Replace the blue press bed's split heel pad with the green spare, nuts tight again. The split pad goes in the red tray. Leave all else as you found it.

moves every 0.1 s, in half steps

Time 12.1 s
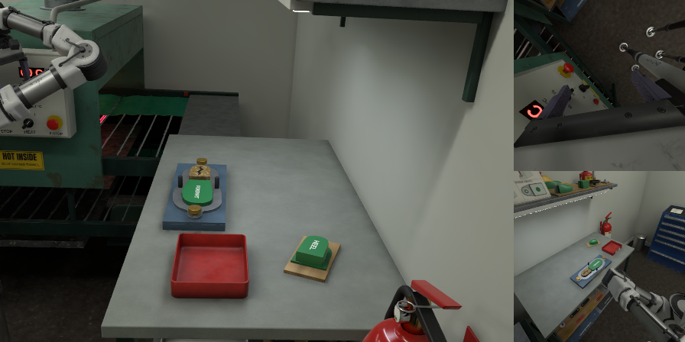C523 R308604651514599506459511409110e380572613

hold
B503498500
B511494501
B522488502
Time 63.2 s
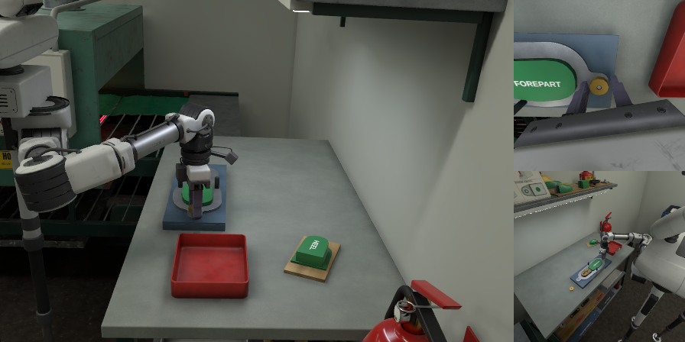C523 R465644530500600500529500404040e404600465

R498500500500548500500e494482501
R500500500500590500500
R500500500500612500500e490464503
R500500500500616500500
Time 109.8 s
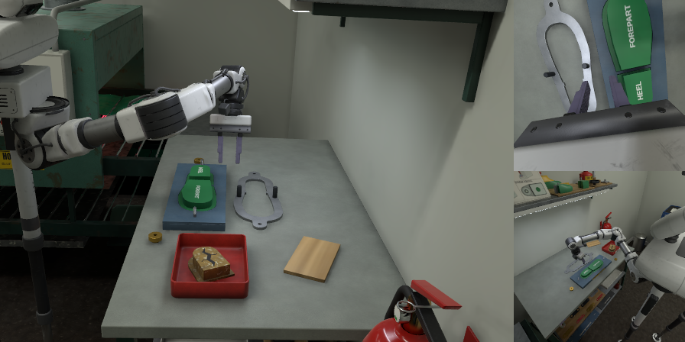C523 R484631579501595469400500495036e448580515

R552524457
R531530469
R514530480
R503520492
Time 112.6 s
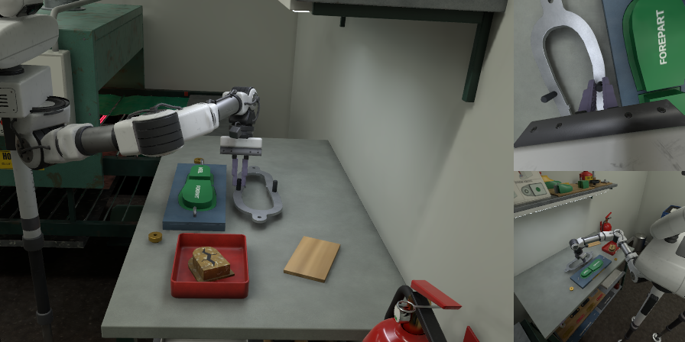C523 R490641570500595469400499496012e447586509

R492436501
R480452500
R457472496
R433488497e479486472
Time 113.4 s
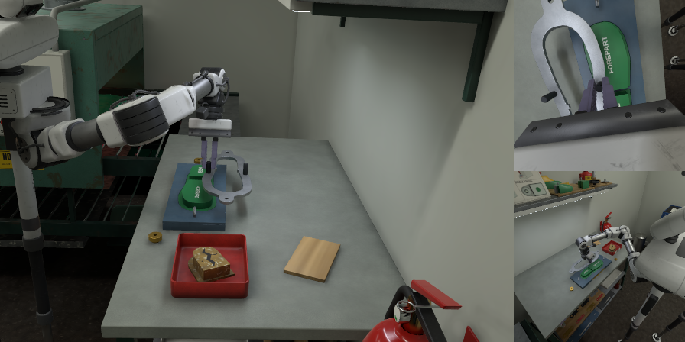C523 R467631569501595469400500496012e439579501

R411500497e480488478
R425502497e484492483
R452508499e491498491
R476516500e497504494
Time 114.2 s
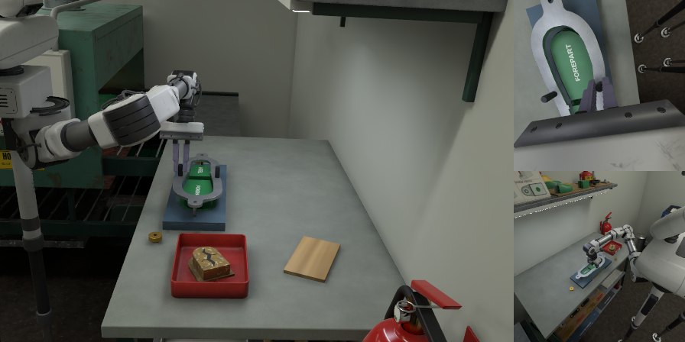C523 R451634568501595469400499496012e436578497

R500498500500500498500
R500500498
R502502498
R502506498
R500508500
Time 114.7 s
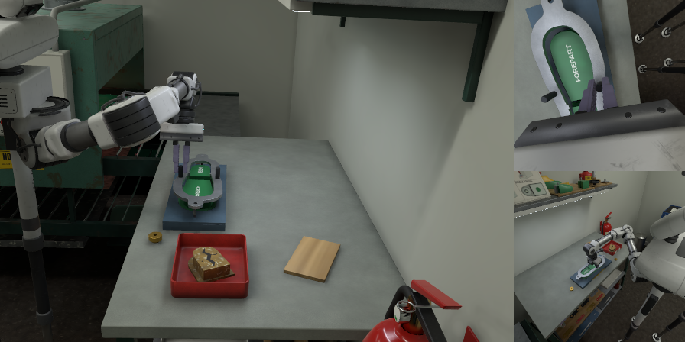C523 R451634568501595469400499496012e436578497

R500508500
R500508500
R500510500
R500510500
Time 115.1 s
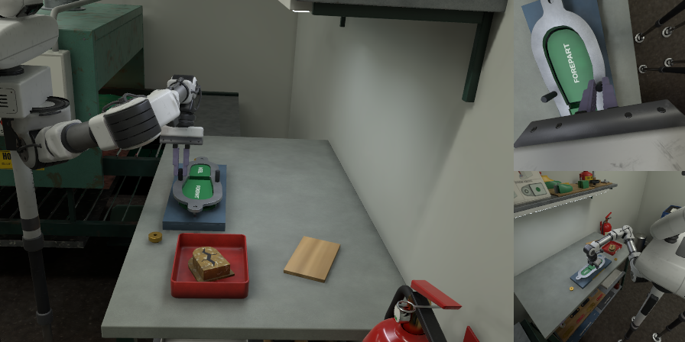C523 R451637568501595469400500496012e437579497

R500510500500500498500
R500510500
R500510500
R500508500
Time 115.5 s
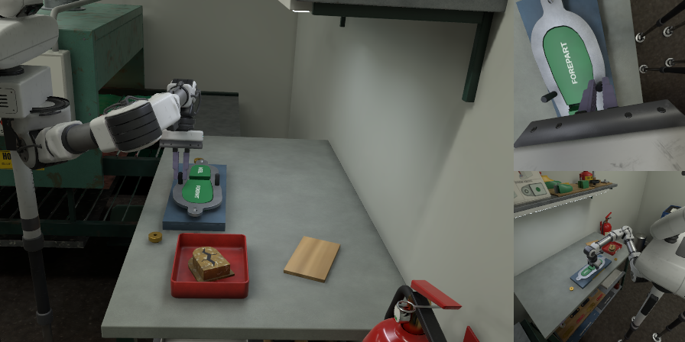C523 R451639568501595469400500496012e437581497

R500508500
R500510500
R500510500
R500508500
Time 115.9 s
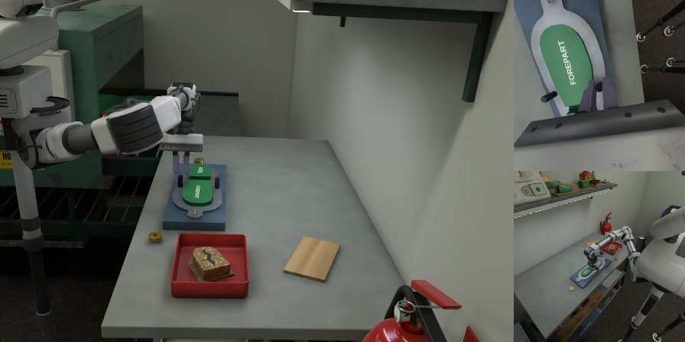C523 R451642568502595469400500496012e438582497

R500506500
hold
R500498500
hold
hold
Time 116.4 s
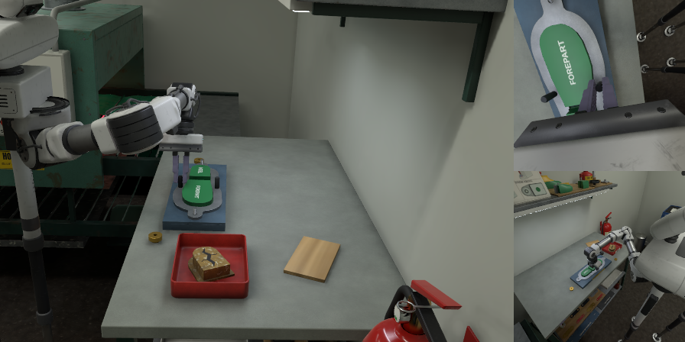C523 R451642568502595469400500496012e438582497

hold
hold
hold
R500500500500500500522
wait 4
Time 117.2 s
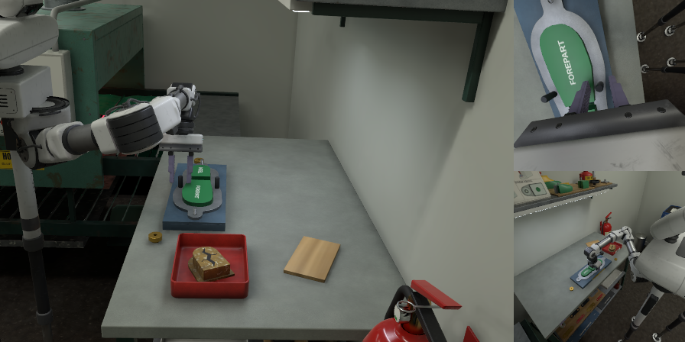C523 R451642568502595469400500496034e438582497

hold
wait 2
R501478506
R499456512500498500514
R498446504504488500500
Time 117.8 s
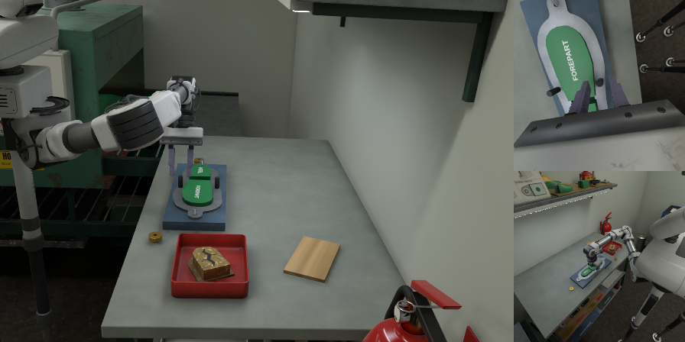C523 R451636570502595470400501494037e438580498

R499452488508476499500
R500468458512458497500e445502435
R499482434515440492500e414516404
R497490410517422488500e387562377
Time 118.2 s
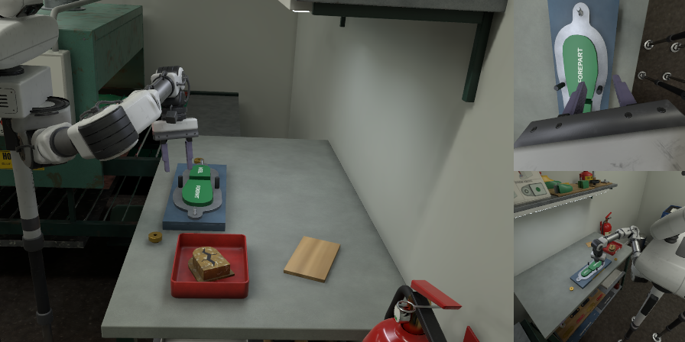C523 R450630560515597481408506461048e427581486

R497492396515410488500e374614372
R495494390507406493500e373630394
R493498388500408498500e380624428
R489504391493410509500e401602454
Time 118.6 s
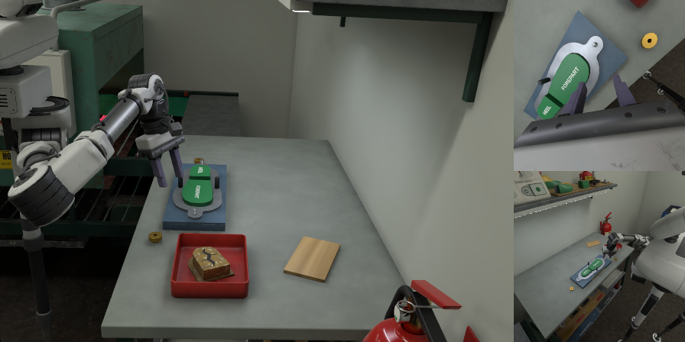C523 R449629537525597499451512414048e401605464

R487508391488412519500
R483510393486414525500e391472477
R484514397489418529500e384414482
R485524413490434525500e407412493
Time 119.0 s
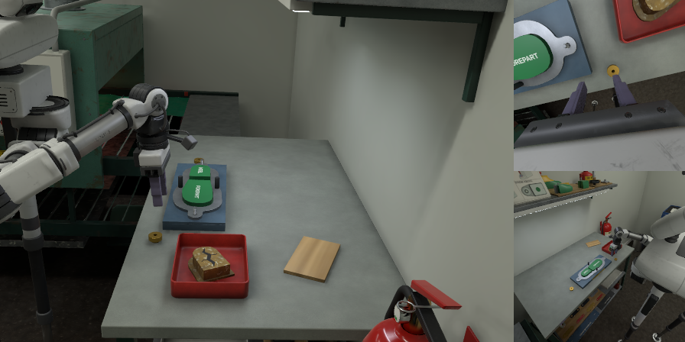C523 R446631515507600501506501400048e380606458

R490544441496452519500e444452502
R494552464499472510500e458468502
R496548484500488504500e478486502
R500532496e492498501
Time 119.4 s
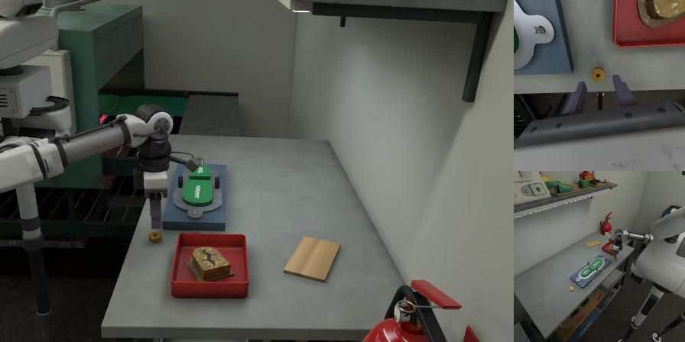C523 R445641508500600500524500403048e371599459

hold
hold
hold
R500514500
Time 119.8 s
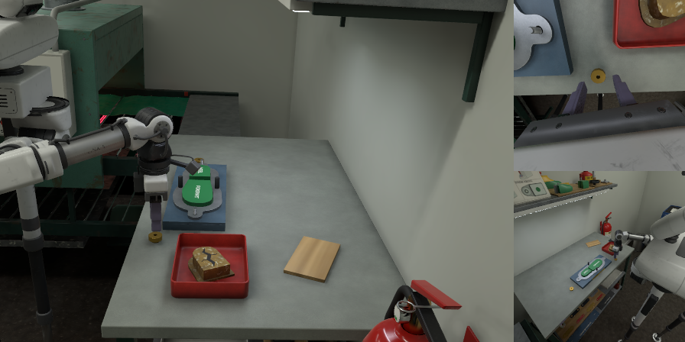C523 R445642508500600500523500403048e371599459

R500528502
R498536502
R498538502
R500534502
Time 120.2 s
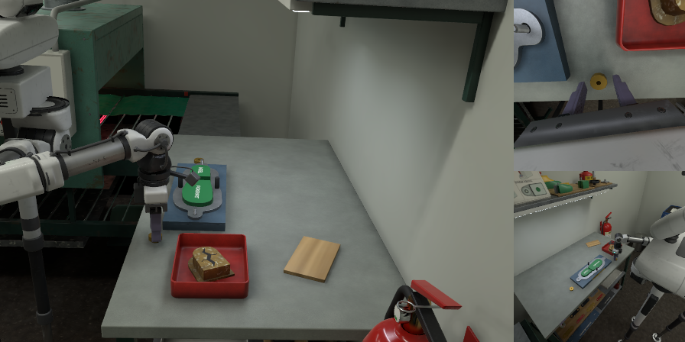C523 R445650509500600500523500403048e370603458

R500528502e500506500
R500516500
hold
hold
R500498500500500500467
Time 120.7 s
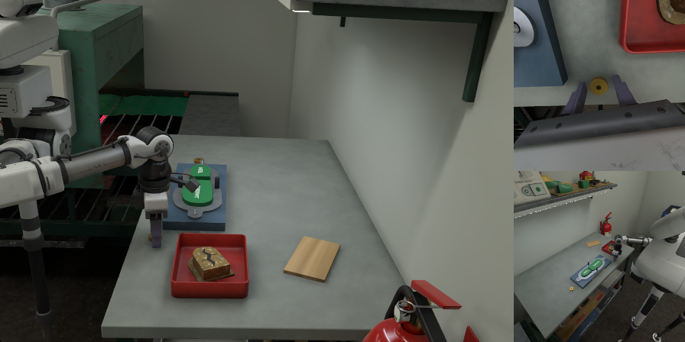C523 R445652509500600500523500403048e370604458

hold
hold
hold
hold
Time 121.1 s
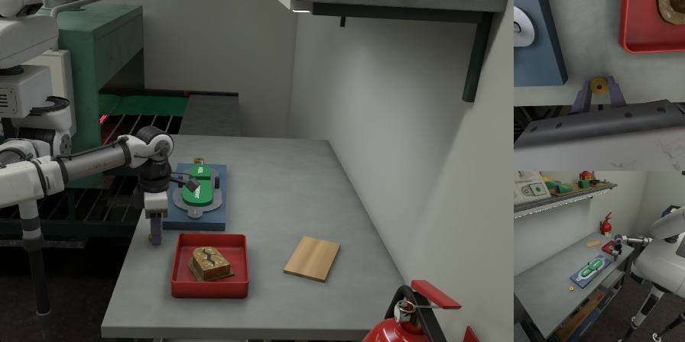C523 R445652509500600500523500403029e370604458

hold
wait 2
R500478500
R502454502
R505432506
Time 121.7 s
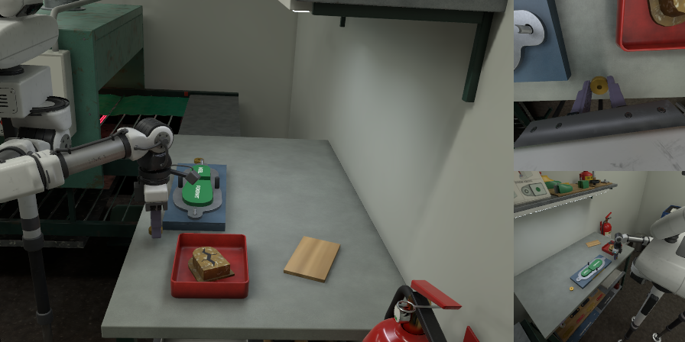C523 R445646509500600500523500403029e370602458

R511428511e523456508
R527444529e545456510
R545468548e572464513
R556488561e590476517
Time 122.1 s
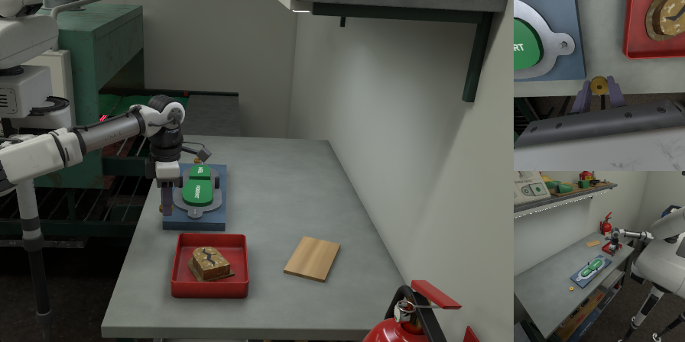C523 R452636516500600500523500403029e380594460

R561498564e595480523
R559500562e589480527
R554502557
R538508540
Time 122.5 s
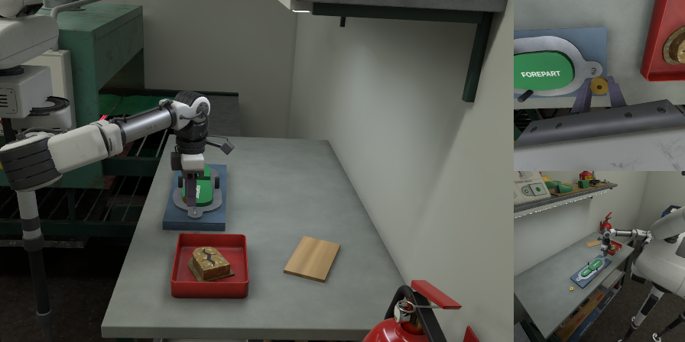C523 R463636529500600500524500403029e398590465

R520516522500500500500
R507512509
hold
R500500500
hold
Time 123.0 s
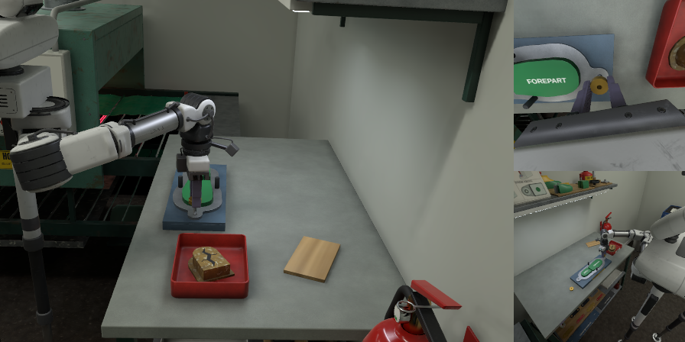C523 R465638531500600500523500403029e402591466

hold
R500502500
R500504500
R500508500
R500510500
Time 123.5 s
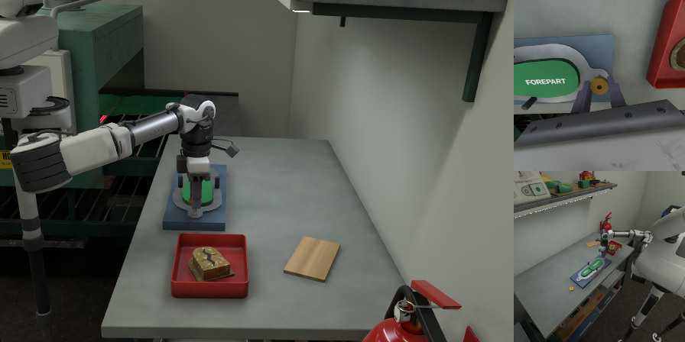C523 R465639531500600500523500403029e402592466

R500512500
R500510500
R500510500
R500512500
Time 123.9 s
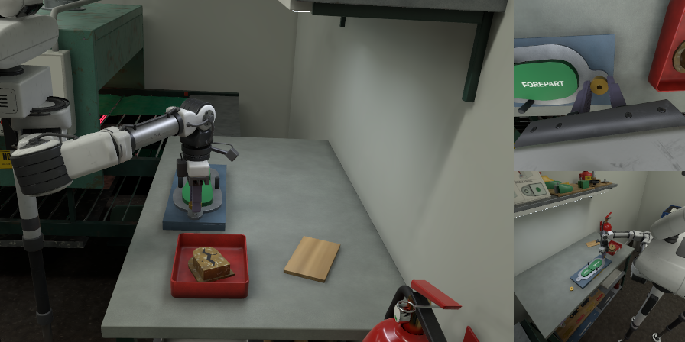C523 R465642531500600500523500403029e402593466

R500512500e498502498
R500512500e498496500
R500510500e500500500
hold
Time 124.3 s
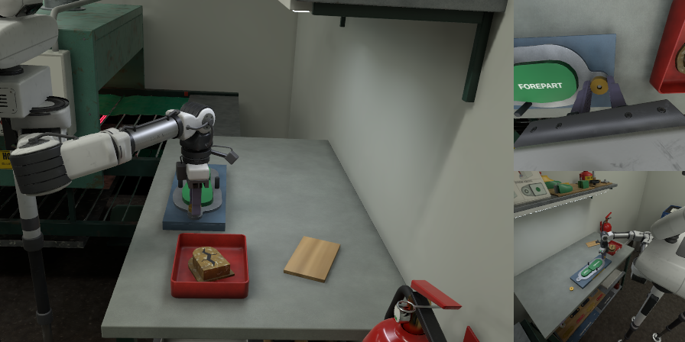C523 R465643531500600500523500403029e402593466

R500500500
hold
hold
hold
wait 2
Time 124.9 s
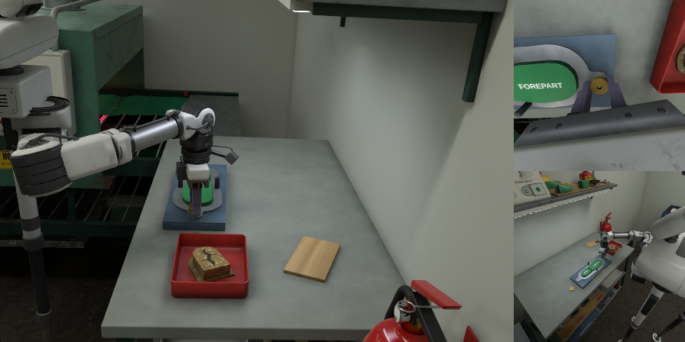C523 R465643531500600500523500403029e402593466

R500500500500546500500
R500500500498592500500e492470505
R500500500498616500500e489458507
R500500500498618500500e489456509
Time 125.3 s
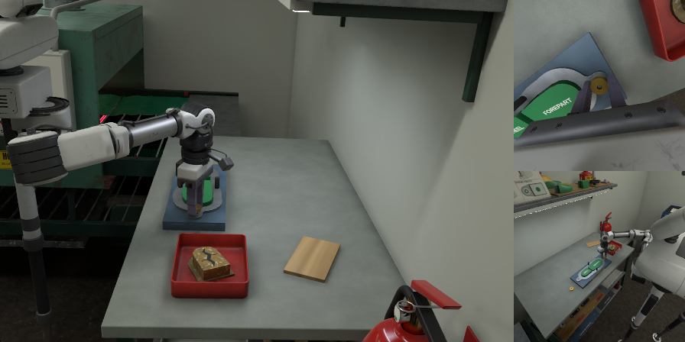C523 R465643530500600501462500407029e401588467

R500502500498618500500
R500502500498616500500e498486504
R500502500498616500500
R500502500498618500500e502498502
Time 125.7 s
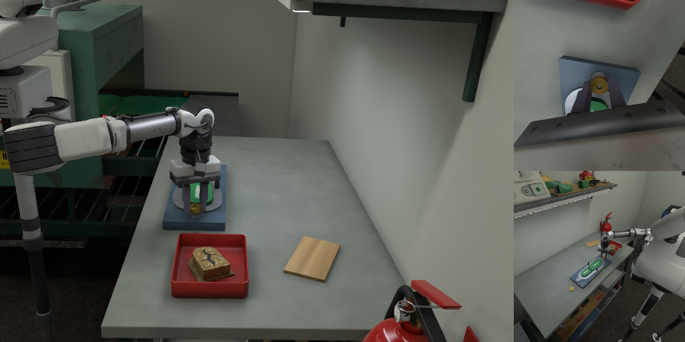C523 R465643530501600501406501466029e399584467

R500502500498618502500e504500502
R502502500498618502500e504494504
R502502500498618502500e506502501
R502502500498618502500
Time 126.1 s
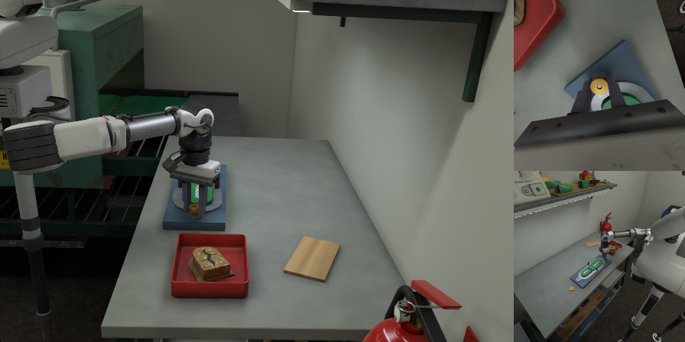C523 R464643530501600500412500547029e399584467

R502502502498616502500e508508499
R502502500498616502500
R502502500498618500500e504504500
R502502500498618500500e504502502
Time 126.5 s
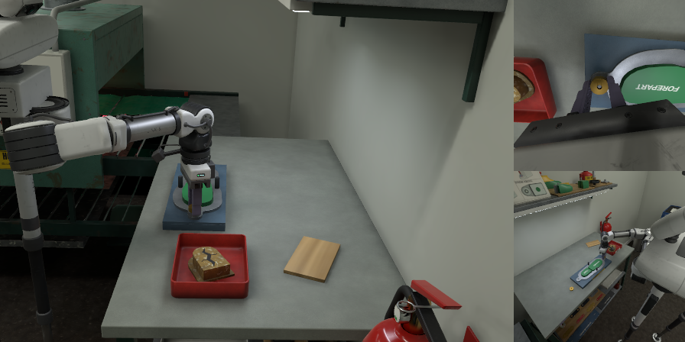C523 R464643531500600500476500597029e399584467

R504502500498618500500
R504502500498618500500e504502502
R504502500498618500500
R504502500498618500500e504500502
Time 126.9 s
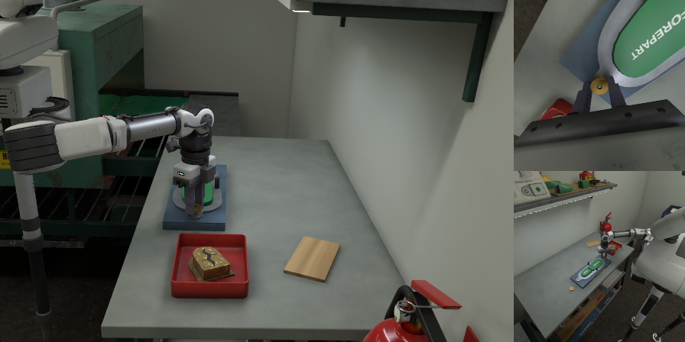C523 R464643531500600500556499583029e399584468

R502504498498618500500e502496502
R502504498498618502500e506508499
R502504498498616502500e504504500
R502504498498610502500
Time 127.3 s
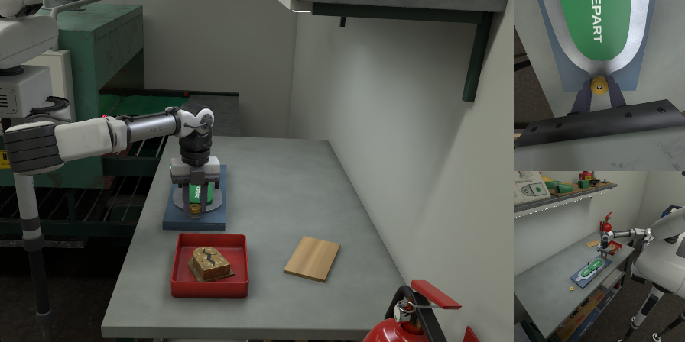C523 R465643531501600501599499514029e399584467

R502504498498572502500
hold
R502504498498504502500
hold
hold
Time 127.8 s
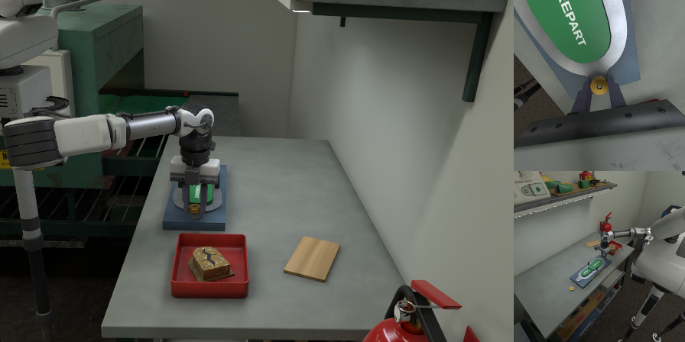C523 R465643531501600501600499492029e399582468

R500504498
R500504498498500502511
hold
hold
R500502498
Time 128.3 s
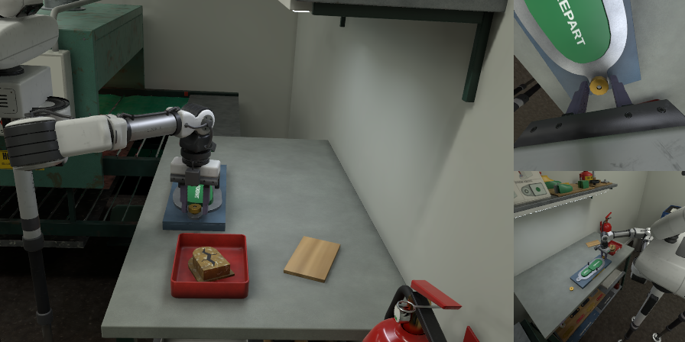C523 R465644530500600500600500492040e399582468

R498498498500492500500
R500498500500452500500
R500500500500410500500e509534491
R500502502502388500500
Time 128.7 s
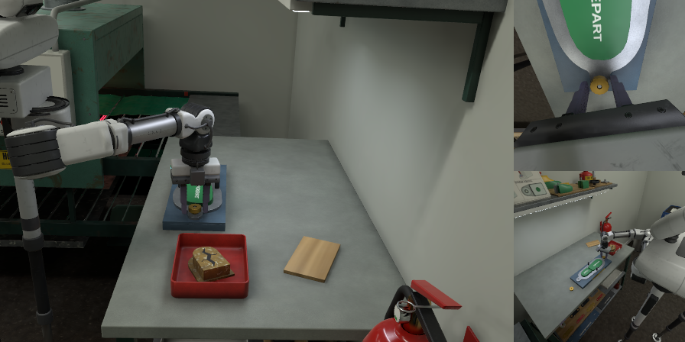C523 R465644530500600500594500533040e400586467

R500500500502384500500e509538493
R500500500500382500500
R500500500500382500500e510536495
R500500500500382500500
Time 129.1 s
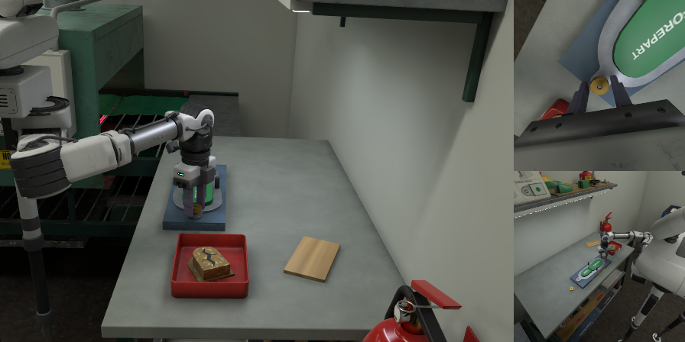C523 R464644530500600500538500592040e402594466

R500500500500382500500e508528497
R500500500500382500500
R500500500500382500500e510526501
R500502500500384500500e500500500
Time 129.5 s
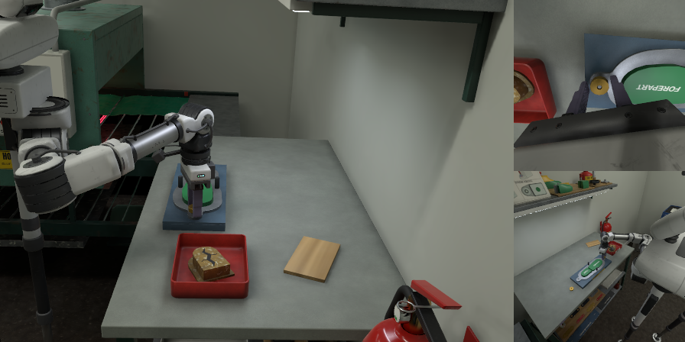C523 R464644530500600500457500590040e403600465

R500500500500384500500e500492502
R500500500500382500500e502506500
R500500500502382502500e498494500
R500500500500382502500e498494498
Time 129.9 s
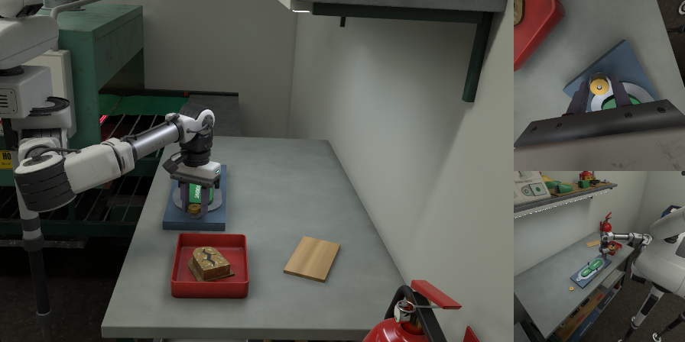C523 R464644530500600500404500528040e403600465

R500498500500384500500e504510500
R500502502502382500500e502506500
R500502500502382500500e496490500
R500500498500384500500
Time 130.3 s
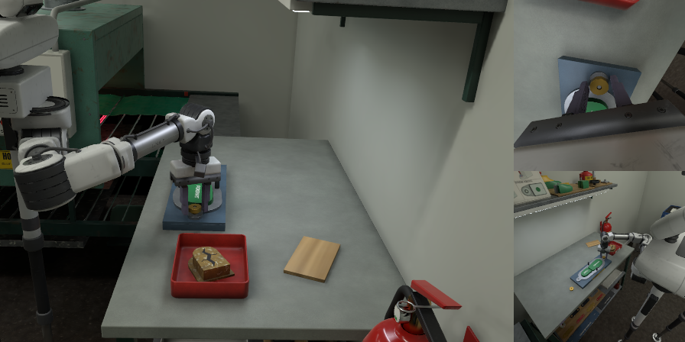C523 R464644530500600500415500448040e403599465

R500500500500384500500e504512500
R500500500502382500500e496490500
R500500500502382500500
R500500500500382500500e502504500
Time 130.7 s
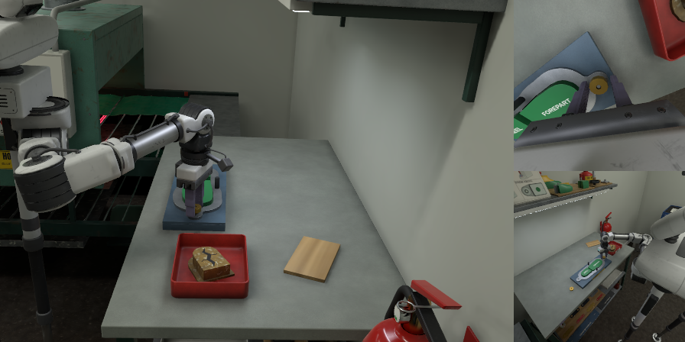C523 R464644530500600500482500402040e403600465

R502502500500390500500e498490500
R500500500500430500500
R498498500502472500500e494492499
hold
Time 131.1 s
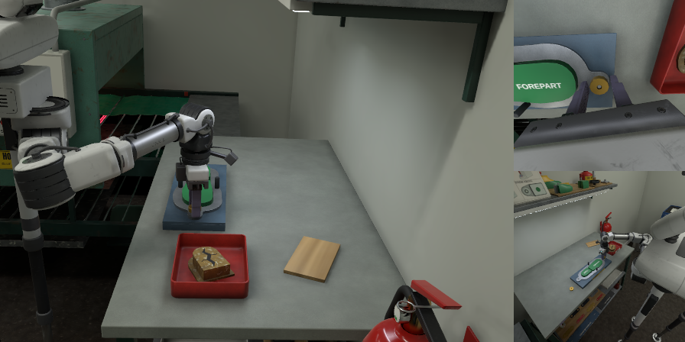C523 R464644530500600500524500403040e403599465

R500500500500500500475
R500500500
hold
hold
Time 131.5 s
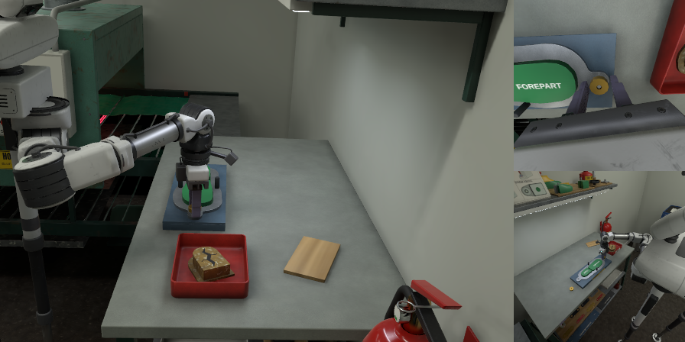C523 R464644530500600500524500403036e403598465

hold
hold
R500500500500508500500
R500500500500548500500
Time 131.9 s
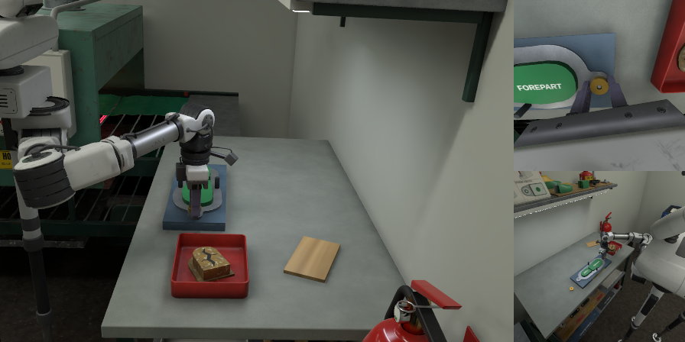C523 R464644530500600500519500402031e403598465

R500500500500590500500e492472503
R500500500498612500500
R500500498498616500500e490462505
R500500498498618500500
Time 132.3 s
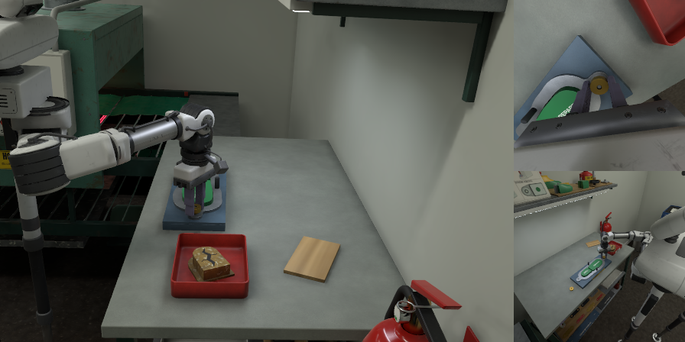C523 R464644531500600501444500417031e401592466

R500500498498618500500e491456509
R500500498498618500500
R500500498498618500500e491456511
R500500498498616502500e498484504
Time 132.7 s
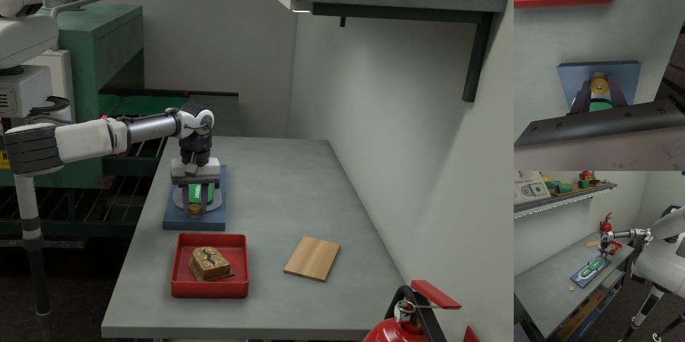C523 R465644531501600501401501487031e399584467

R500500498498616502500
R500500498498618502500e504502502
R500500498498618502500e504502502
R500500498498618502500
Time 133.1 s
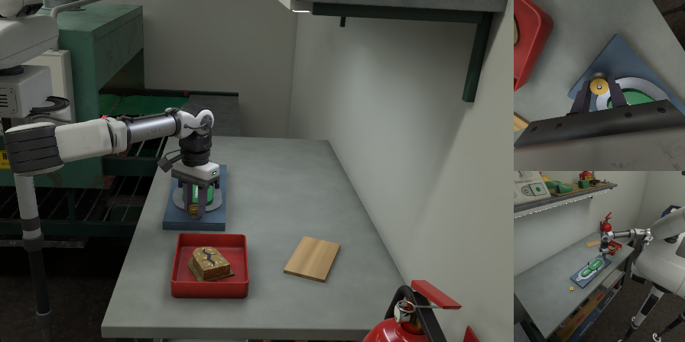C523 R465644531501600500423500564031e399584467

R498500498498618502500e504502502
R498500498498618502500
R498500498500618502500e502510498
R498500498500618502500
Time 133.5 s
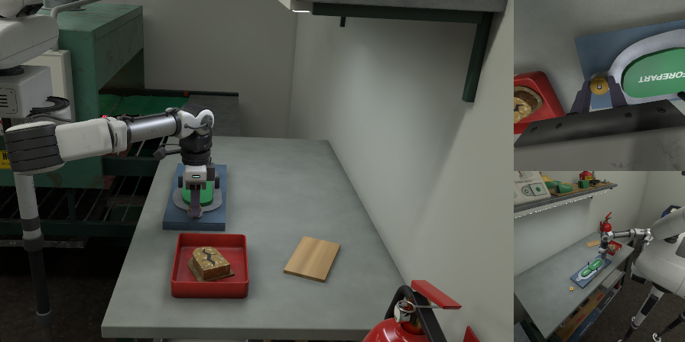C523 R465644531501600500497500600031e399584467

R498500498498618502500e498490502
R498500498498618502500e500498500
R498500498498618500500e502502500
R498500498498616500500e504510498
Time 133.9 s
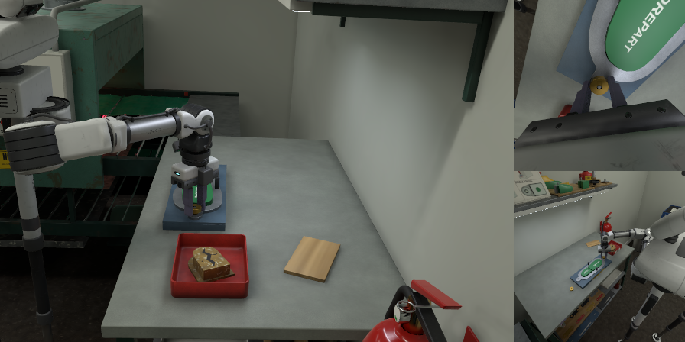C523 R465644530501600500572499569031e399584467

R498500498498616502500
R498500500498618502500e500494502
R498500500498610502500e502498502
R500500500498572502500
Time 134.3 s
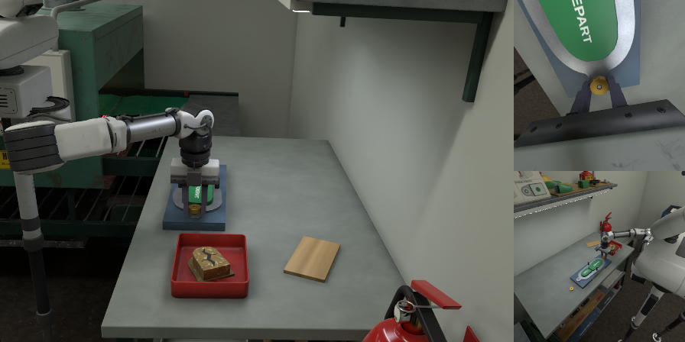C523 R465644530501600500600499498031e399584467

hold
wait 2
R500500500500500502510
R500500500500500502509
hold
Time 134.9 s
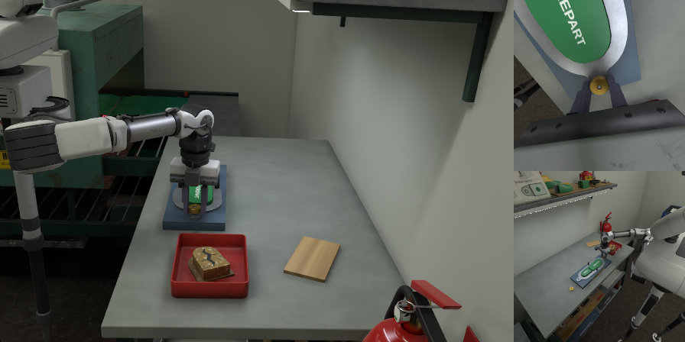C523 R465644530501600500600499492031e399583468

hold
hold
hold
R498500500500474500500
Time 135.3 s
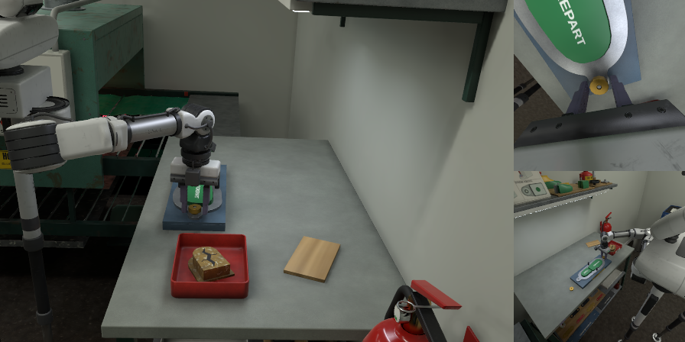C523 R465644530500600500600500494040e399583468

R500500500500430500500
R500500500500396500500e509538491
R500500500502386500500
R500500500502384500500e507536493
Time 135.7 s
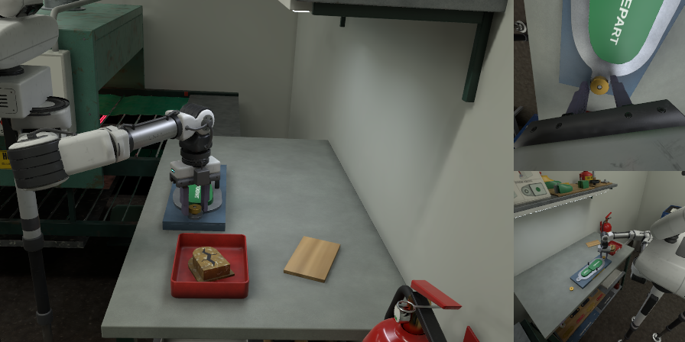C523 R464644530500600500580500561040e401590466

R500500500500382500500
R500500500500382500500e510532497
R500500500500382500500
R500500498500382500500e508532497
